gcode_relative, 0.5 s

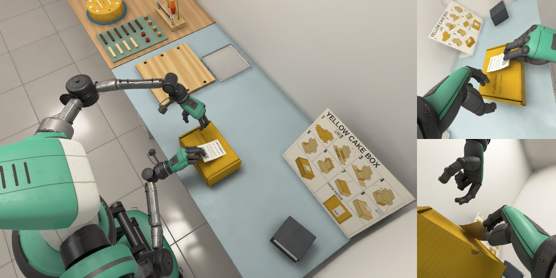R 532 56 880, 88 -27 -40, 41 -1 91, 0, tips 15 41 123, 23 53 125, 6 51 125, -10 43 56, -22 42 51. L 576 176 911, -3 5 -100, -53 84 5, 52, tips 15 -13 125, 23 -80 125, 6 -80 125, -10 -40 66, -22 -39 60. Base. Camera 264 -405 1965, 27 40 -88, 83 -56 -1

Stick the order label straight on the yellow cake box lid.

T2 G91 G1 X22.2 Y-73.7 Z-37.0 A3.4 B2.4 C-3.6 S52.4
